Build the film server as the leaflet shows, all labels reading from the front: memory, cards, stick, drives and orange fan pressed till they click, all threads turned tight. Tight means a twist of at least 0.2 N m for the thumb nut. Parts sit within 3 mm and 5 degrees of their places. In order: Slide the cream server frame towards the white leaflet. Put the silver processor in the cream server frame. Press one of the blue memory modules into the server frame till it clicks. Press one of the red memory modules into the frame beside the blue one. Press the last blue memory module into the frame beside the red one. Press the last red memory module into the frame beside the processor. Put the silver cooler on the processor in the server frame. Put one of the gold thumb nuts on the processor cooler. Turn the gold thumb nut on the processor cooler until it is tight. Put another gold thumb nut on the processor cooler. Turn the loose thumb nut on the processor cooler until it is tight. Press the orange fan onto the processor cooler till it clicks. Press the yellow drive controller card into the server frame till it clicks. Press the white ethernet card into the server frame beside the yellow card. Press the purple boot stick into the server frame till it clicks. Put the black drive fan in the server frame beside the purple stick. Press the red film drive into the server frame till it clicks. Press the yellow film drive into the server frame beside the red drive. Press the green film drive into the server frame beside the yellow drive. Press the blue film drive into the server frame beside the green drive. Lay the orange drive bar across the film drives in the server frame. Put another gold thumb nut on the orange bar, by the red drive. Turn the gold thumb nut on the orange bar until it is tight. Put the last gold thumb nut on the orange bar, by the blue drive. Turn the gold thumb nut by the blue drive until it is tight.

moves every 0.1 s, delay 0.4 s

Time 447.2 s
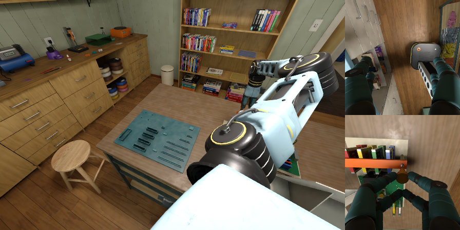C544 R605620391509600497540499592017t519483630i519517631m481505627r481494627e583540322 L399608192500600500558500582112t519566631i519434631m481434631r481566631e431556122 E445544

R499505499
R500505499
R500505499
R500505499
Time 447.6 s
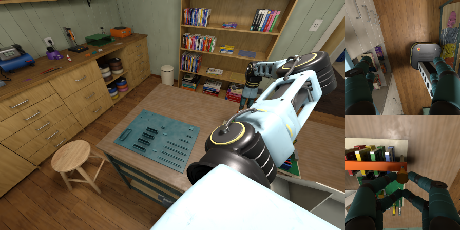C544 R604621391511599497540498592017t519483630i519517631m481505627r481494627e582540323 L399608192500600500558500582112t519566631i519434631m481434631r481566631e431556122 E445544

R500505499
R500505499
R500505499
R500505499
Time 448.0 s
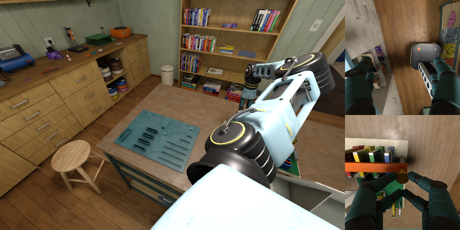C544 R604624391511599497540498592017t519483630i519517631m481505627r481494627e582541324 L399608192500600500558500582112t519566631i519434631m481434631r481566631e431556122 E445544

R499504499500500500500t500513496i500477489
R499499499
hold
hold
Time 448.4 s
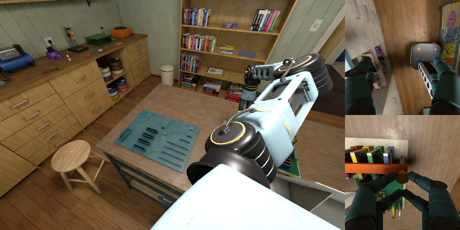C544 R604625391511599497540498592017t519483630i519517631m481505627r481494627e582542324 L399608192500600500558500582112t519566631i519434631m481434631r481566631e431556122 E445544

hold
hold
hold
R498500498500525500500
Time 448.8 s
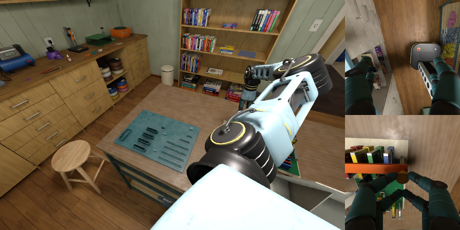C544 R604625391511599497540498592017t519484630i519517631m481505627r481494627e582541324 L399608192500600500558500582112t519566631i519434631m481434631r481566631e431556122 E445544

R496500496500549500500
R494500495500568500500
R492500496500574499500
R491500497500576499500
R491500499500577499500
R491500500500577500500
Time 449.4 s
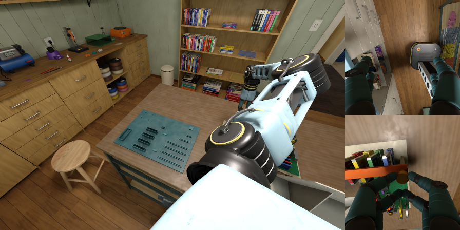C544 R603625391509599493567499574017t518484630i519517631m481505627r481494627e580542326 L399608192500600500558500582112t519566631i519434631m481434631r481566631e431556123 E445544

R492500502500577500500
R493500504500577500500
R493500505500577500500
R495500506500576499500e502499498
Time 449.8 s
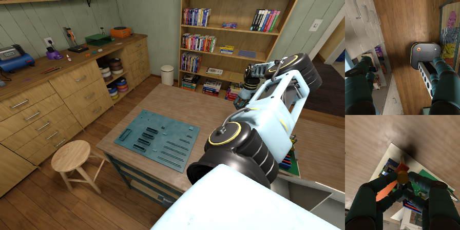C544 R601625390501599488600498495017t518484630i519517631m481505627r481494627e578543329 L399608192500600500558500582112t519566631i519434631m481434631r481566631e431556123 E445544

R496500507500576499500
R498500507500577500500
R499500507501577500500
R501500507501577500500
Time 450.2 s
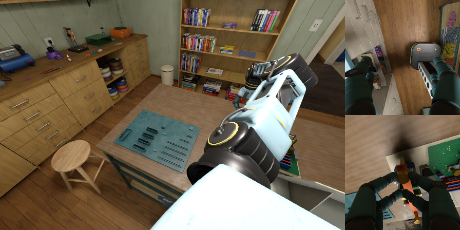C544 R598625391492599492559498419017t518484630i519518631m481505627r481494627e577543329 L399608192500600500558500582112t519566631i519434631m481434631r481566631e431556123 E445544

R503500507500577500500
R504500506500577500500
R505500504500577500500
R506500503501576500500
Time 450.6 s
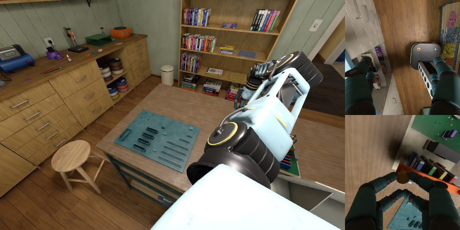C544 R598625394489599501474498403017t519484630i519517631m481505627r481494627e578540328 L399608192500600500558500582112t519566631i519434631m481434631r481566631e431556123 E445544

R507500501501576500500
R507500499500577500500
R507500498500577500500
R506500496500577500500
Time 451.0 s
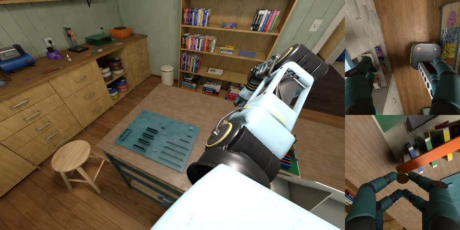C544 R600625396494599509409499459017t519484631i519517631m481505627r481494627e576535328 L399608192500600500558500582112t519566631i519434631m481434631r481566631e431557123 E445544

R505500495501573499500t500510496i500482492m500492496r500508496
R503500496501555499500t500503499i500494498m500497499r500503499e489498508
R502500497500534500500t500499500i500501500m500501500r500499500
Rt500497500i500504500m500503500r500497500
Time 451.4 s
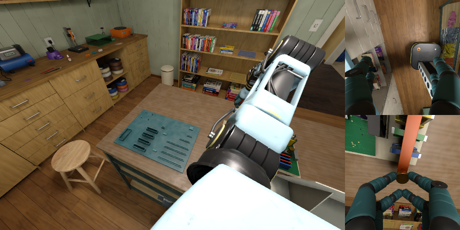C544 R603625396504599510411499545017t519483631i519517631m481505627r481494627e571532331 L399608192500600500558500582112t519566631i519434631m481434631r481566631e431556123 E445544

R501500499500506500500t500496500i500505500m500505500r500495500
Rt500495500i500506500m500511502r500490502
Ri500503500m500512503r500489503
Rt500499500m500510503r500490503
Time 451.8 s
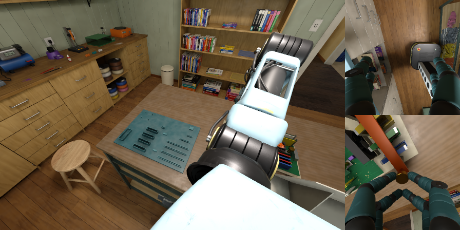C544 R604625394510599506451499587021t518481631i519518631m481507627r481493627e568531333 L399608192500600500558500582112t519566631i519434631m481434631r481566631e431556122 E445544

Rm500507502r500493502
hold
Rm500503501
R499499498
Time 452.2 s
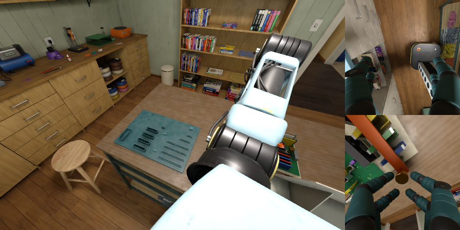C544 R604625394510599506454499589031t518476631i519523631m481517629r481483629e568531333 L399608192500600500558500582112t519566631i519434631m481434631r481566631e431556122 E445544

hold
hold
hold
hold
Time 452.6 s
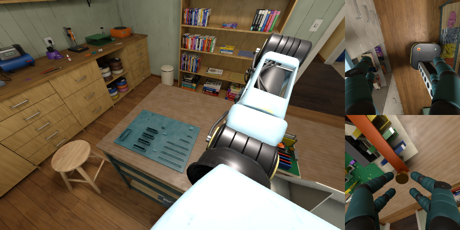C544 R604625394510599506454499589030t518477631i519523631m481522631r481478631e568531333 L399608192500600500558500582112t519566631i519434631m481434631r481566631e431556122 E445544

R500499503499476501500
R499499507497452502500
R496500508497434502500
R493500506498429501500
R491500504499427500500
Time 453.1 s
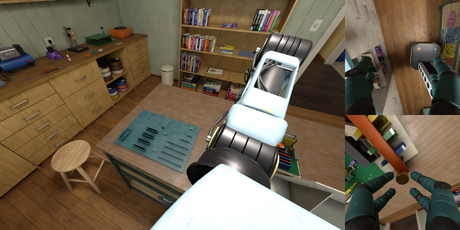C544 R604625394510599506453499588030t518477631i519523631m481523631r481478631e568531333 L399608192500600500558500582112t519566631i519434631m481434631r481566631e431556122 E445544

R490499501500427500500
R489499499500426500500
R490499496500426500500
R491499494500426500500
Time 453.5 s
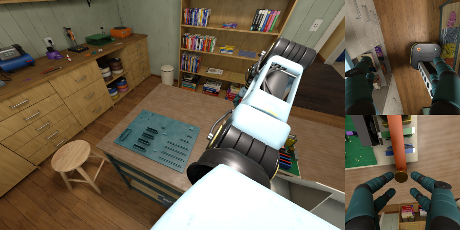C544 R602625397503600507406500535030t518477631i519523631m481523631r481478631e572535331 L399608192500600500558500582112t519566631i519434631m481434631r481566631e431556122 E445544

R492499492500427500500
R493499490500427500500
R495499489500427501500
R497499488500426501500
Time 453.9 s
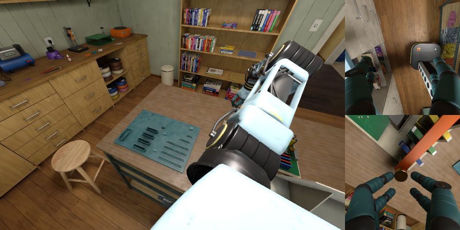C544 R599625397496600507412500452030t518477631i519523631m481523631r481478631e575536329 L399608192500600500558500582112t519566631i519434631m481434631r481566631e431556122 E445544

R500500488500426501500
R502500489500426500500
R504499489500427500500
R507499490500427500500e506505496
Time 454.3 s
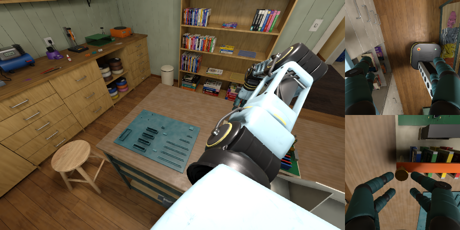C544 R596625394492600501478500403030t518477631i519523631m481523631r481478631e577538328 L399608192500600500558500582112t519566631i519434631m481434631r481566631e431556122 E445544

R508499492499427500500e505506496
R509499494499426500500e505507497
R510500496499426500500
R511499498500426501500
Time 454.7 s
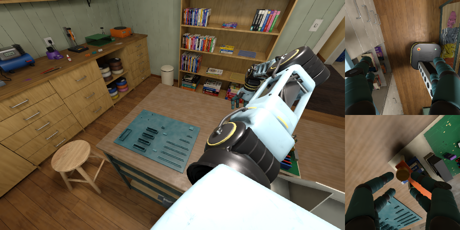C544 R597625390494600495559500419030t518477631i519523631m481523631r481478631e579539326 L399608192500600500558500582112t519566631i519434631m481434631r481566631e431556122 E445544

R511499500500427501500r500499500
R510499503500427500500
R509499504500430500500t500505500i500496500m500495500r500504500
R506499503500451500500
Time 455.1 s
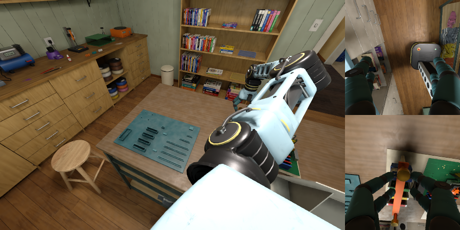C544 R600625388500600491600499492030t518477631i519523631m481523631r481478631e581541325 L399608192500600500558500582112t519566631i519434631m481434631r481566631e431556122 E445544

Rt500505500i500496500m500495500
R501500500500493500500t500505500i500501500m500495500r500504500
R499500499500504500500t500505500i500501500m500495500r500504500
R496500497500525500500t500499500
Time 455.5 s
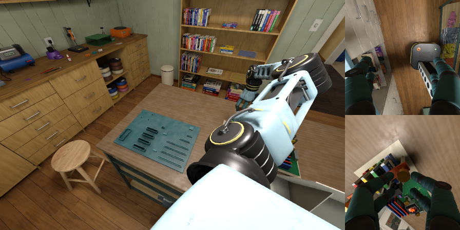C544 R604625389506600493574500568026t518479631i519522631m481521631r481479631e582542324 L399608192500600500558500582112t519566631i519434631m481434631r481566631e431556122 E445544

R494499495500547499500t500503499i500494499m500496498r500503499
R492500495500563499500t500508497i500486496m500489495r500509496
R490499496500570500500t500513495i500479493m500484492r500516493
R489499498501572500500i500480492m500486493
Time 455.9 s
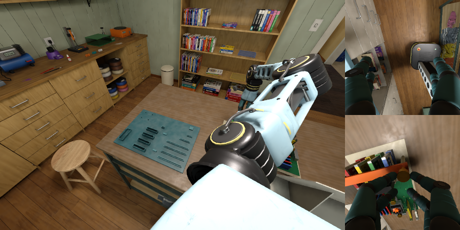C544 R604625390506600494567500574023t518483631i519522631m481515631r481484631e582542325 L399608192500600500558500582112t519566631i519434631m481434631r481566631e431556122 E445544

R489499499501572500500t500513495i500479492m500490496r500510496
R490499501500572500500e499499501
R490499503500572500500
R491499505500573500500
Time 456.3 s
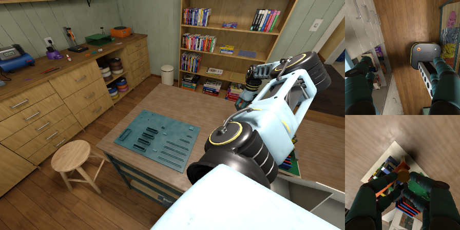C544 R601625388501600491599500514019t518485631i519520631m481505627r481493627e580540326 L399608192500600500558500582112t519566631i519434631m481434631r481566631e431556122 E445544

R493499506500573500500
R494499507500573500500
R496499508500572500500
R498499508500572500500
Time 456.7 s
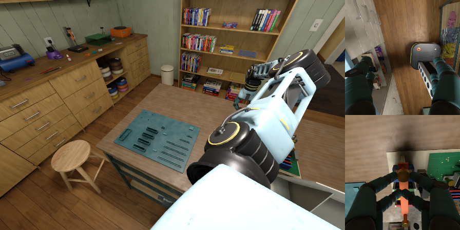C544 R598626389495600493577499436019t518485631i519520631m481504627r481493628e579540326 L399608192500600500558500582112t519566631i519434631m481434631r481566631e431556122 E445544

R500499508500573500500
R502499507500573499500
R504499507500573499500
R505499505501572499500
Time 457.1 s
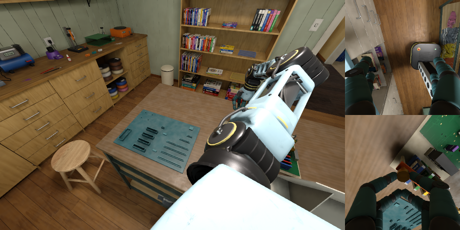C544 R596626393492600499503499400019t518484631i519519631m481504627r481493628e577538327 L398608191500600500558500582112t519566631i519434631m481434631r481566631e431556122 E445544

R507499504501573500500i500482493
R508499502501573500500e493496504
R508499500501573500500
R508499498500573500500
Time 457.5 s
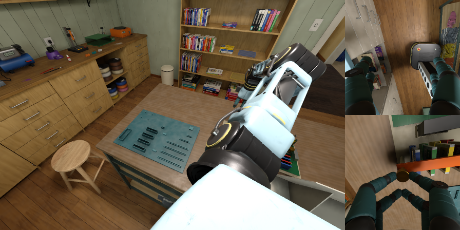C544 R598626396495600505428500431019t518483631i519518631m481504627r481493628e575536329 L398608191500600500558500582112t519566631i519434631m481434631r481566631e431556122 E445544

R508499496500572500500
R507499494500573500500
R506499493501569499500t500511496i500487495m500494497r500507497
R504499494501552499500t500504499i500495499m500498499r500502499
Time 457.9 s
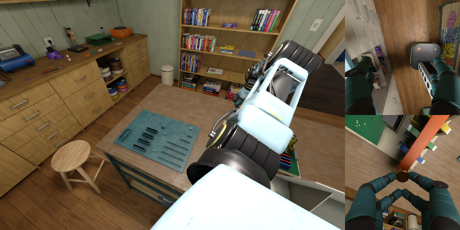C544 R601626397501600508400501508019t518483631i519518631m481504627r481493628e572535331 L398608192500600500558500582112t519566631i519434631m481434631r481566631e431556122 E445544

R501499496501532500500t500499500i500501500m500501500r500499500
R500499498500515500500t500497500i500503500m500503500r500497500
Rt500495500i500505500m500505500r500495500
Rt501495500i500505500m500513502r500490502
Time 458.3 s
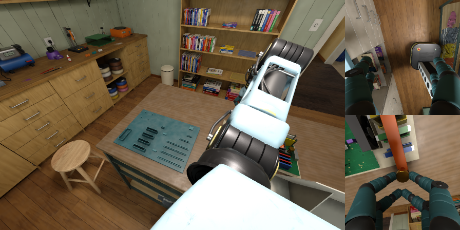C544 R604626395507600505437501578019t518483631i519518631m481504627r481493628e568534333 L399608192500600500558500582112t519566631i519434631m481434631r481566631e431556122 E445544

Ri500502500m500513503r500490503
Rt501500500m500511503r500491503
Rm500507502
R499499500500487500500r500496501
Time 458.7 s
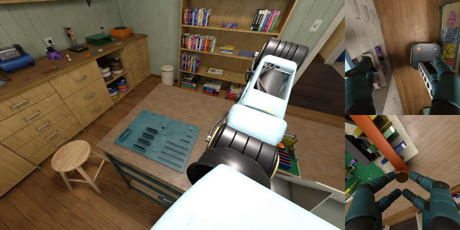C544 R605626395508600503454501589028t518478631i519522631m481509628r481489628e568534334 L399608192500600500558500582112t519566631i519434631m481434631r481566631e431556122 E445544

R497499503500465501500
R494499505500444501500
R492499505500432501500m500501500
R491499504500428500500
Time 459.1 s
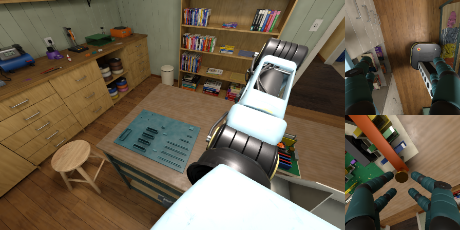C544 R605626395508600503454501589031t519477631i519523631m481521631r481479631e568534334 L399608192500600500558500582112t519566631i519434631m481434631r481566631e431556122 E445544

R490499502500426500500
R489500499500426500500
R489500497500426500500
R490500495500427500500
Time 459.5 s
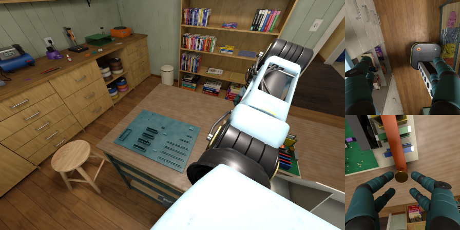C544 R603625397504600507411500545030t519477631i519523631m481522631r481477631e571535332 L399608192500600500558500582112t519566631i519434631m481434631r481566631e431556122 E445544

R491499493500427501500e511506492
R492499491500426501500
R494499490500426501500
R497499489500426500500
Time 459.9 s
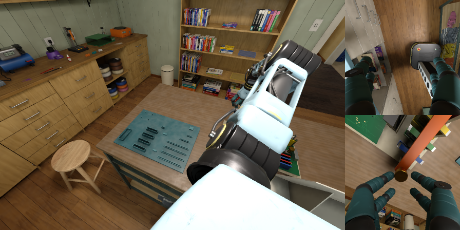C544 R599626397497600507407500462030t519477631i519523631m481523631r481477631e575536330 L399608192500600500558500582112t519566631i519434631m481434631r481566631e431556122 E445544

R499499488500427500500
R501499488500427500500
R503499489500427500500
R505499490500426500500
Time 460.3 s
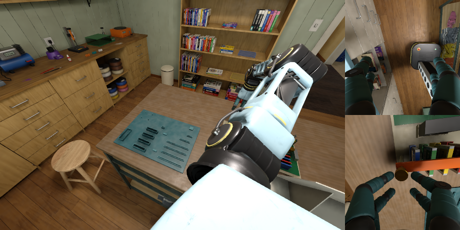C544 R596626394492600502468500405030t519477631i519523631m481523631r481477631e578538328 L399608192500600500558500582112t519566631i519434631m481434631r481566631e431556122 E445544

R507499491499426501500
R509499493499426501500
R510500495499427500500
R510500497500427500500
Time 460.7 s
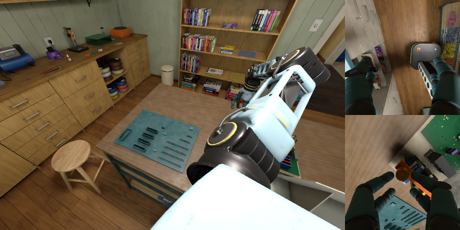C544 R597626390493600496550500413030t519477631i519523631m481523631r481477631e579539326 L399608192500600500558500582112t519566631i519434631m481434631r481566631e431556122 E445544

R510500499500426500500
R510499501500426501500e505505496
R510499504500426500500e505505496
R508499504500440500500t500506500i500495500m500495500r500506500e504504497
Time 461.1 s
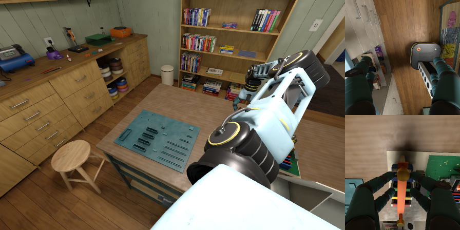C544 R600626388499600491598499481030t519477631i519523631m481523631r481477631e580541326 L399608192500600500558500582112t519566631i519434631m481434631r481566631e431556122 E445544

R505499503500463500500e502502497
R502499500500485500500t500506500i500495500m500495500r500506500
R500499499500498500500t500505500i500500499m500495500r500505500
R498499498500514500500t500504498i500495498m500496498r500505498
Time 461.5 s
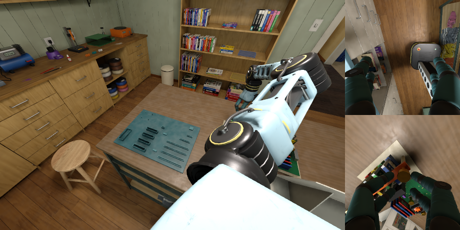C544 R603626389505600493579500561030t519477631i519523631m481523631r481477631e582542325 L399608192500600500558500582112t519566631i519434631m481434631r481566631e431556122 E445544

R495499496500537500500t500508497i500487496m500490496r500511496
R493500495500556500500t500512495i500479493m500484493r500516493
R491499495500567500500t500512495i500479492m500485494r500514493
R489499496500571500500t500514495i500478492r500510495
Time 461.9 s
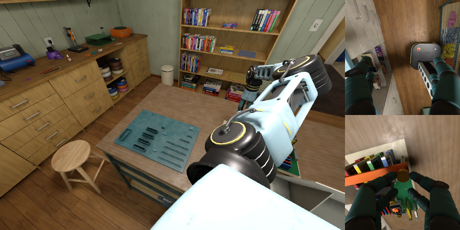C544 R604626390507600494565500576022t519483632i519521631m481516631r481484631e582542324 L399608192500600500558500582112t519566631i519434631m481434631r481566631e431556122 E445544

R489499498500572499500i500479492
R489499500500573499500
R490499502500573500500
R491499504501573500500e499498501
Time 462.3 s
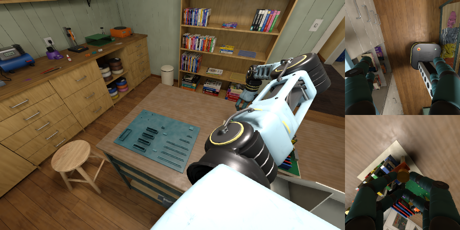C544 R602626388502600491597500524019t519484631i519519631m481507627r481495627e580541325 L399608192500600500558500582112t519566631i519434631m481434631r481566631e431556122 E445544

R492499505501572500500
R493499506500572500500
R495499508500572500500
R497499508500573500500
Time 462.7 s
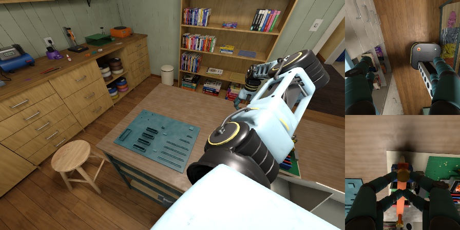C544 R598626389496600492583499444019t519484631i519519631m481506627r481495627e579540326 L399608192500600500558500582112t519566631i519434631m481434631r481566631e431556122 E445544

R499499508500573500500
R501499508500573500500
R503499508500572500500
R505499506500572499500
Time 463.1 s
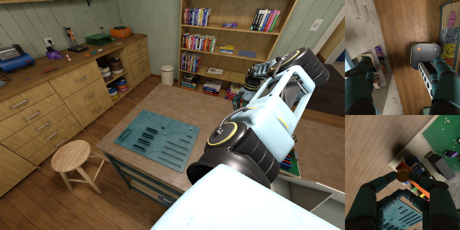C544 R596626392492600498514499401019t519484631i519519631m481506627r481495627e578539327 L398608191500600500558500582112t519566631i519434631m481434631r481566631e431556122 E445544

R506499505501573499500
R507499503501573499500
R508499502501573500500e493497505
R509499499501573500500
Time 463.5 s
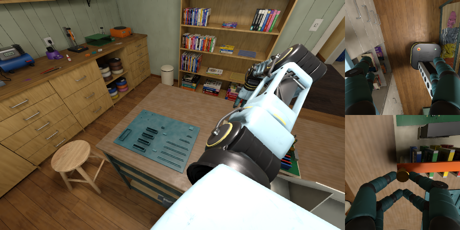C544 R597626396494600505435500424019t519483631i519518631m481506627r481495627e575537329 L398608191500600500558500582112t519566631i519434631m481434631r481566631e431556122 E445544

R508499497501573500500
R508499495500573500500
R507499494500572500500
R505499494500561500500t500508497i500490497m500496498r500504498
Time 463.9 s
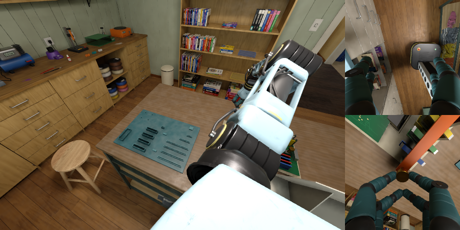C544 R601626397500600508400501497019t519483631i519518631m481506627r481495627e573535331 L398608192500600500558500582112t519566631i519434631m481434631r481566631e431556122 E445544

R503499495501542500500t501500500i500499500m500501500r500501500
R501499497501523500500t500498500i500502500m500502500r500498500
Rt500496500i500504500m500504500r500496500
Rt500495499i500507499m500509501r500490501
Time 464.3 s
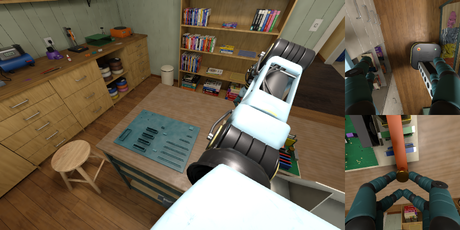C544 R604626396506600505431501572019t519483631i519518631m481506627r481495627e569535333 L399608192500600500558500582112t519566631i519434631m481434631r481566631e431556122 E445544

Rt500496499i500504500m500511503r500488503
Rt500498500i500501500m500510503r500489503
Rt499500500m500507502r500492502
R500499499500496500500t500501500r500495501
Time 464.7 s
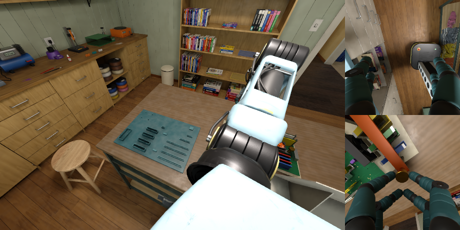C544 R605626395507600504454500589026t519479632i519521631m481510627r481492627e569534334 L399608192500600500558500582112t519566631i519434631m481434631r481566631e431556122 E445544

R498499501500476500500t500501500m500503501r500497501
R495499504500454500500
R492499505500437500500
R491499505500429500500r500499500
